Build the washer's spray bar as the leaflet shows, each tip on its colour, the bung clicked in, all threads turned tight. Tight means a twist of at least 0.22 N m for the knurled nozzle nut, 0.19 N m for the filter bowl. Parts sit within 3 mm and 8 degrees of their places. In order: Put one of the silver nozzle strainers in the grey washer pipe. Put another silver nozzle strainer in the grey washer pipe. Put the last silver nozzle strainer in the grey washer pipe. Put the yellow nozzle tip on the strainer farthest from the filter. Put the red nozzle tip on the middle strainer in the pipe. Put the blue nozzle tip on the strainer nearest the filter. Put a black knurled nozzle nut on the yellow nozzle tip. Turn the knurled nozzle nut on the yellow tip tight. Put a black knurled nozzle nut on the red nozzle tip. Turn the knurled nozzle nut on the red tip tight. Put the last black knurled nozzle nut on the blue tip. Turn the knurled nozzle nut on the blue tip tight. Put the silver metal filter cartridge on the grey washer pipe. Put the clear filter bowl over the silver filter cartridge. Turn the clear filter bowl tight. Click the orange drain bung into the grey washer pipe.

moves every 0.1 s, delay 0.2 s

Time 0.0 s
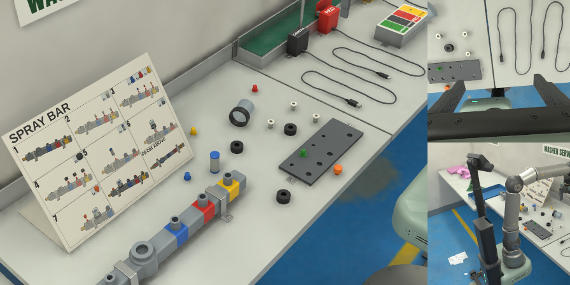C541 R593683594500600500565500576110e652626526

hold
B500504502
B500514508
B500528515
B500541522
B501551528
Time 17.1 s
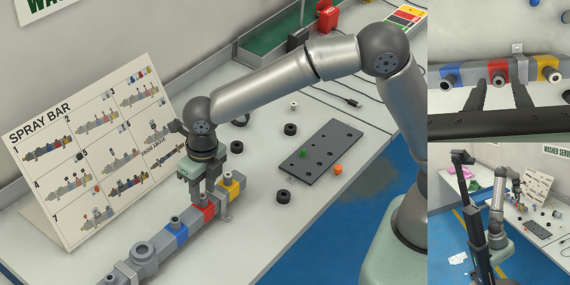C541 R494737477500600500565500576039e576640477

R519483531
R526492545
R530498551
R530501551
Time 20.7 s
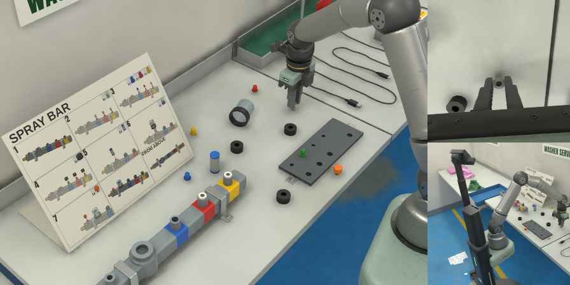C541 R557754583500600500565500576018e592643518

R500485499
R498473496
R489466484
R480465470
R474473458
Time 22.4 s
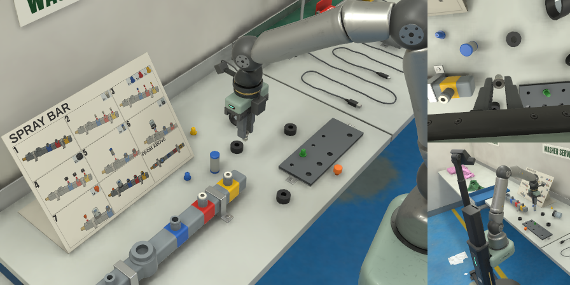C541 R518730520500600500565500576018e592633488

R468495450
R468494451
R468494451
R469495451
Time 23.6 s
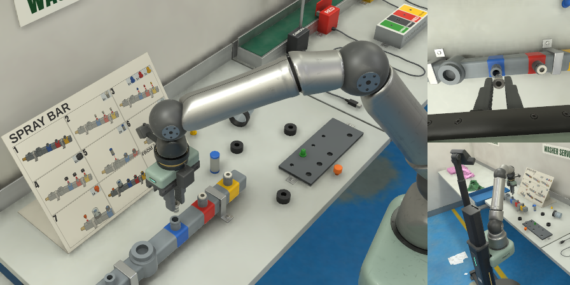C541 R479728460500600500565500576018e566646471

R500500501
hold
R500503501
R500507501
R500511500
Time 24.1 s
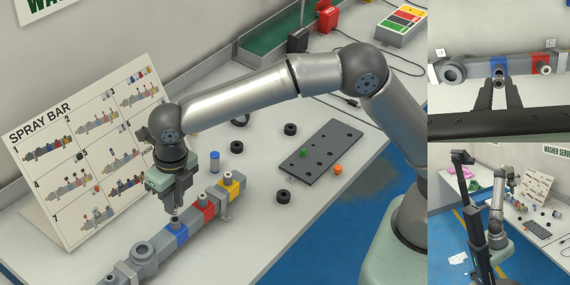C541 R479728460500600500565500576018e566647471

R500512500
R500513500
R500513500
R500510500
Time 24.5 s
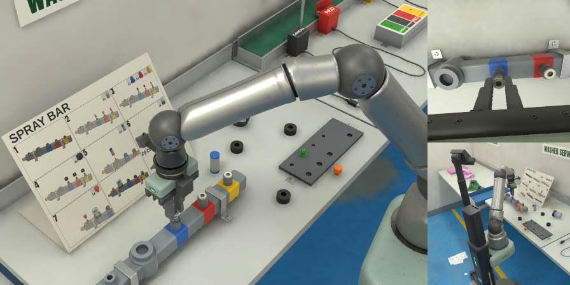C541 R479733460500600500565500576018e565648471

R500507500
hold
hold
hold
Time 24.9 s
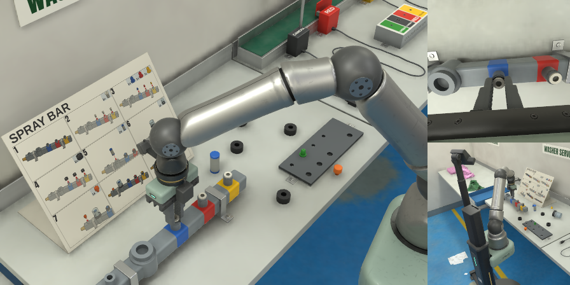C541 R479737460500600500565500576018e564649471

R500500500500500500521
hold
hold
hold
hold
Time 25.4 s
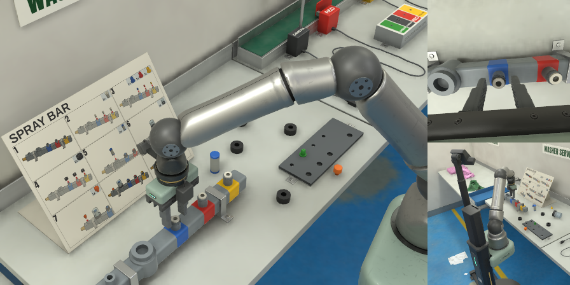C541 R479737460500600500565500576039e564649471

hold
R502489506
R506479515500497500500
R513479532500489500500
R518486548500482500500
R521491555500480500500
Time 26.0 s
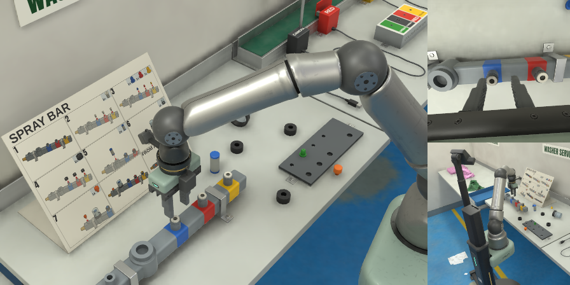C541 R481732465500600500561500579039e566647472

R521494555500479500500
R518495556500478500500
R514496558500479499500
R509496558500479499500
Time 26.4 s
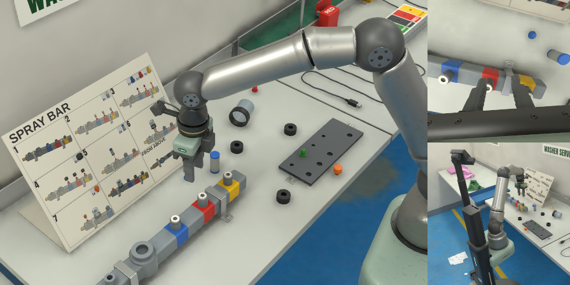C541 R490728489499600500534500594039e575641482

R504496559500478500500
R499496560501478500500
R494496559501479500500
R490498558500479500500
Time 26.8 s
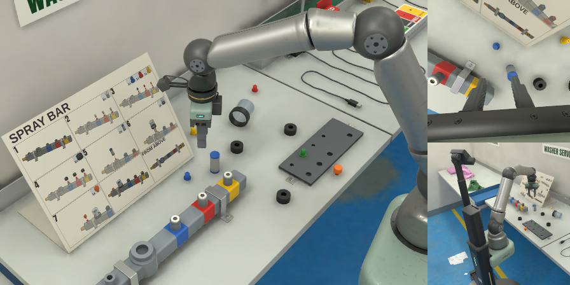C541 R493726516500600499501501600039e577641493

R488500558500479500500
R487509556500479500500
R487520551501478500500
R490536536501478501500
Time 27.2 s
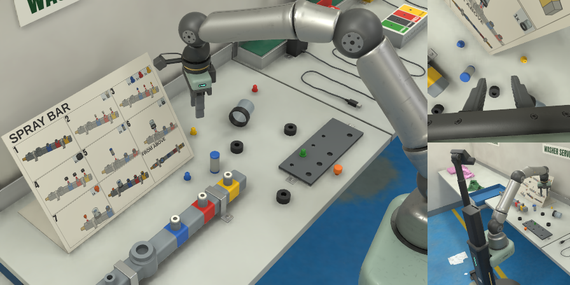C541 R489725542500600499469501595039e572649506

R495548519500480501500
R498543507500487500500
R499531501501493500500
R500515499
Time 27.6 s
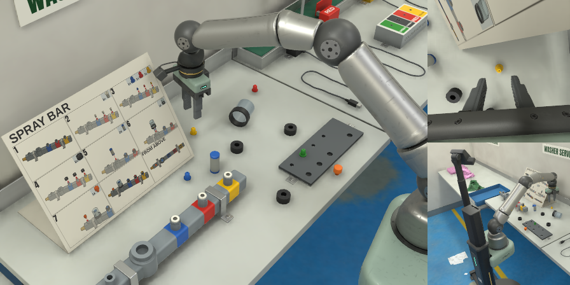C541 R485742555500600499441501581039e565661518

hold
hold
hold
R501509500
R501518500
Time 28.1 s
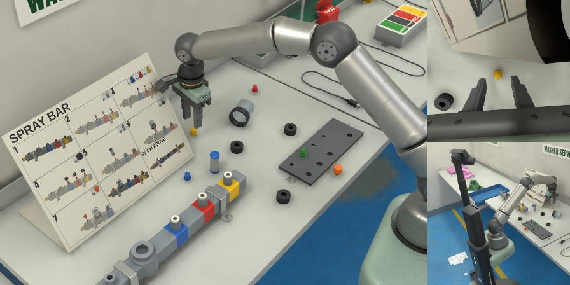C541 R485748555500600500438500579039e564663519

R501520500
R501517500
R500509500
R500503500
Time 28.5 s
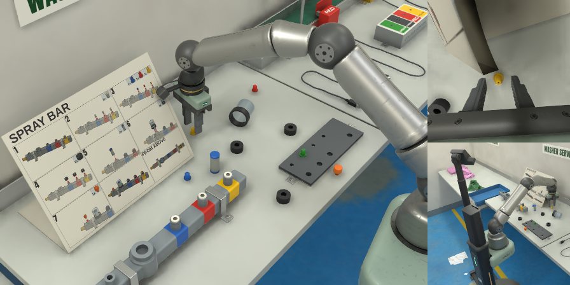C541 R485753555500600500438500579039e563665520

hold
hold
R500500500500500500471
hold
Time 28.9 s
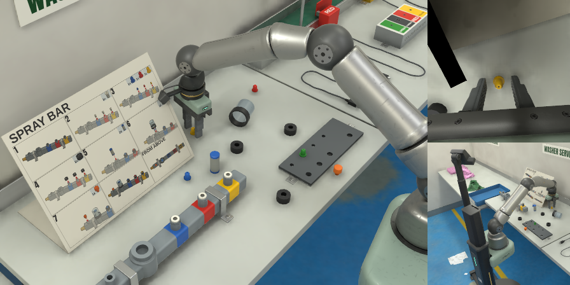C541 R486757555500600500438500579039e562666520

hold
hold
R500498499
R502486498
R507474493
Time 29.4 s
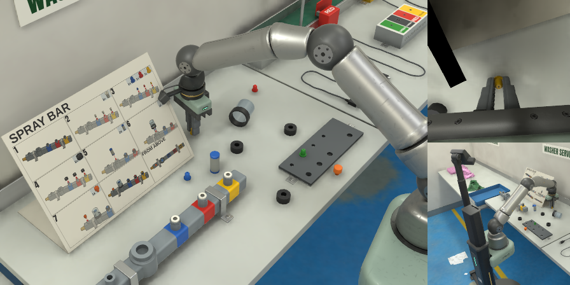C541 R486757555500600500438500579012e563666520

R519469481
R531470468
R538474460
R537479457
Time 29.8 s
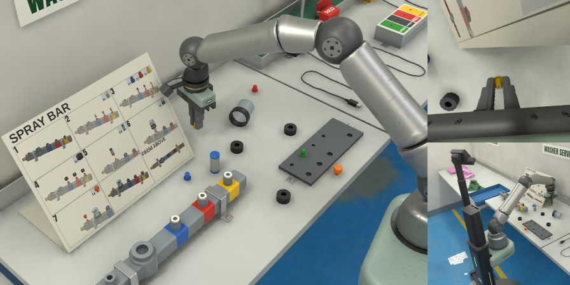C541 R488749553500600500438500579012e568658516

R531482452
R524482447
R515482445
R507482443
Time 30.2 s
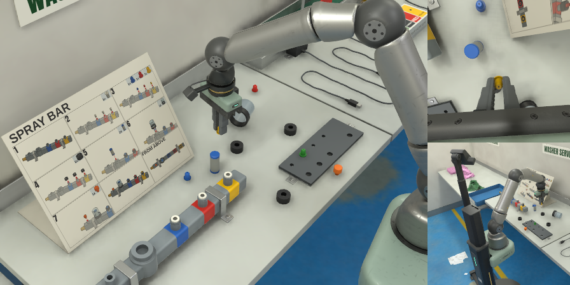C541 R504738535500600501438499579012e583641504

R500484440
R497488443
R497498459
R498507476
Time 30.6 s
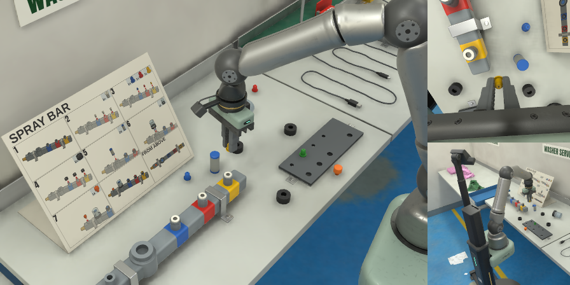C541 R510730510500600501438499579012e591634492

R498507490
R499503497
hold
hold
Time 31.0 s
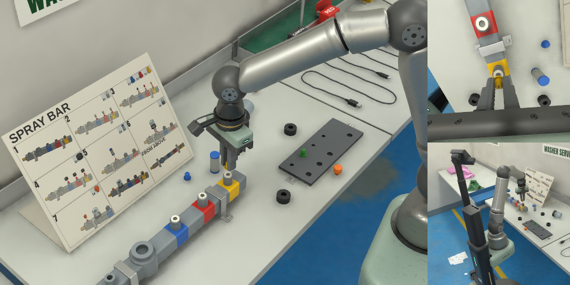C541 R508730494500600501438500579012e590633488

R500505500
R500510500
R500511500
R500510500
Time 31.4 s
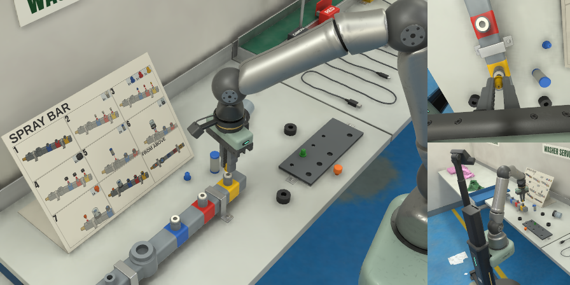C541 R508732494500600500438500579012e590634488

R500506500
hold
hold
hold
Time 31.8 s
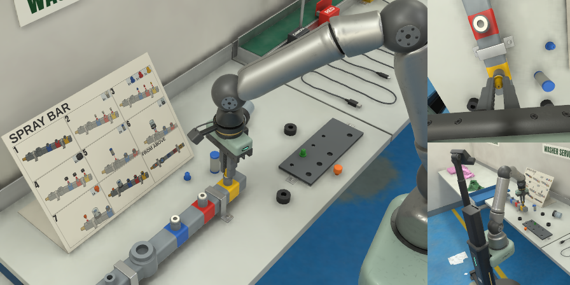C541 R508735494500600500438500579012e588634489

R500500501500500500527
hold
R500500500
hold
hold
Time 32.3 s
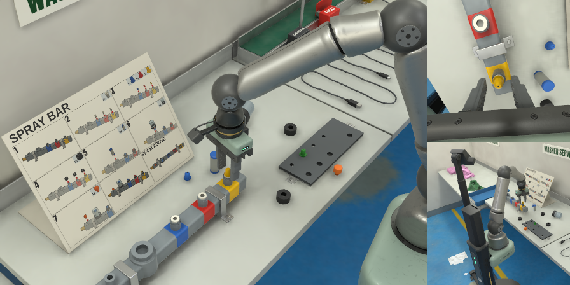C541 R508735494500600500438500579039e588634489

hold
R500485502500501500500
R501472508500503500500
R506475527500510500500
R510485548500518500500
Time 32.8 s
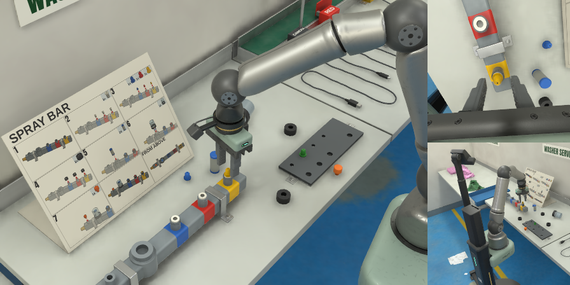C541 R508731495500600500439500579039e589634489

R512497559499521500500
R512506560500521500500
R511510560500521500500
R512511560500521500500
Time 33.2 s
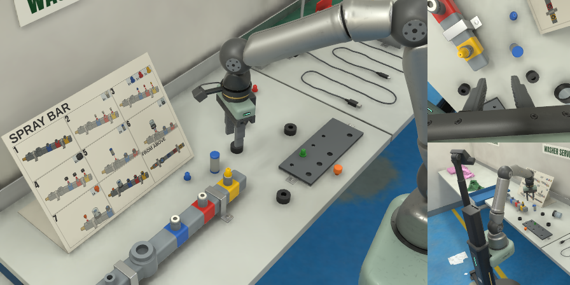C541 R513726516500600500463500593039e593633492

R512512561500522500500
R512512560501522500500
R512511560501521500500
R512511559500521500500
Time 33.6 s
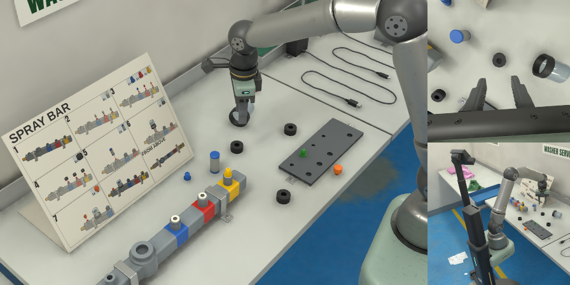C541 R518731543500600499495501600039e591636500

R512512560500521500500
R511512560501521500500
R511512560501521500500
R512512560500521500500
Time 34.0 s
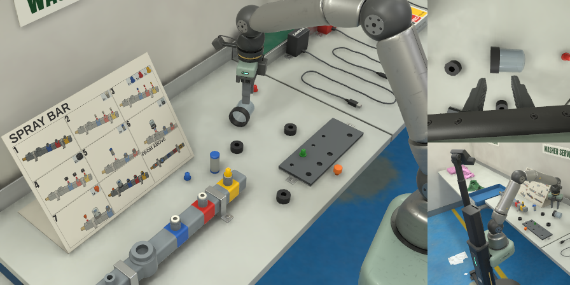C541 R523736570500600500528500596039e586643512

R512514559500521500500
R511516555501520500500
R508518540501513500500
R504518522500506501500
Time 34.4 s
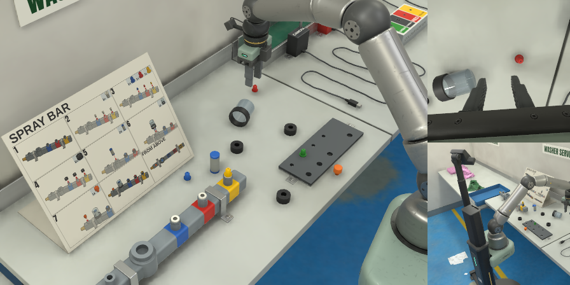C541 R529742597500600500558500582039e581654526

R501511509
R500503502501501500500
hold
hold
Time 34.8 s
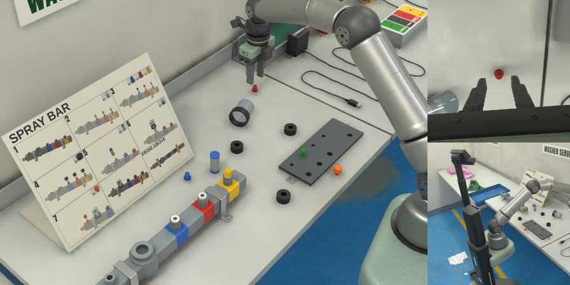C541 R530748605500600499565501576039e579663535

R501510500
R501518499
R500520500
R500516500
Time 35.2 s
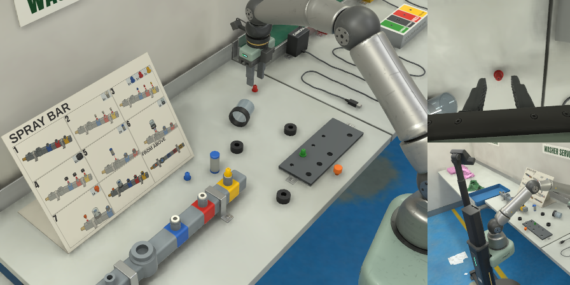C541 R530750605500600500565500576039e579663534

R500510500
R500503500
hold
hold
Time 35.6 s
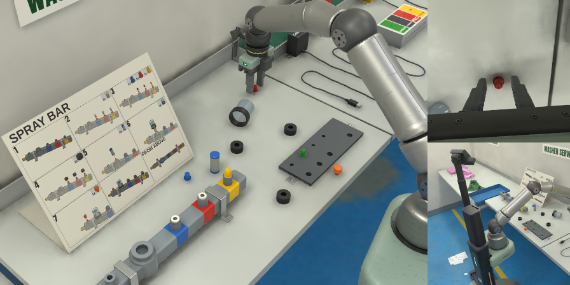C541 R530757605500600500565500576039e578665536

R500500500500500500471
hold
hold
hold
R500492499
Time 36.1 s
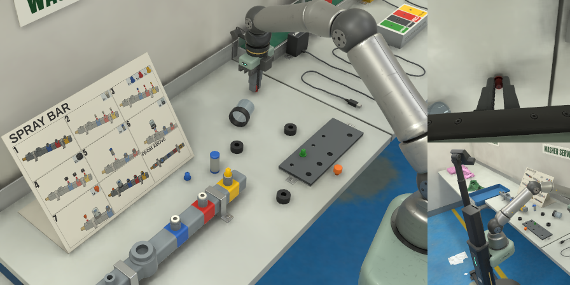C541 R530757605500600500565500576012e578665536

R500479499
R497468489
R492464473
R488467458
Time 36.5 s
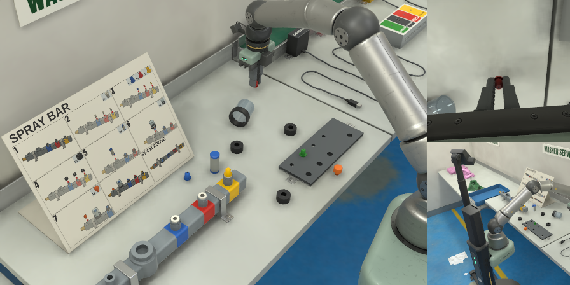C541 R530752605500600500565500576012e579663535

R486478449
R484487445
R483492443
R484493443
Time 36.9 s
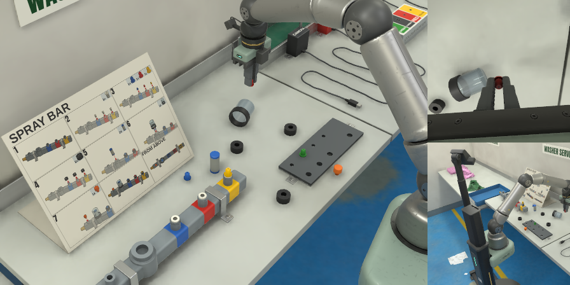C541 R525738585500600501565500576012e581651522

R484493443
R483493443
R483493443
R483494443
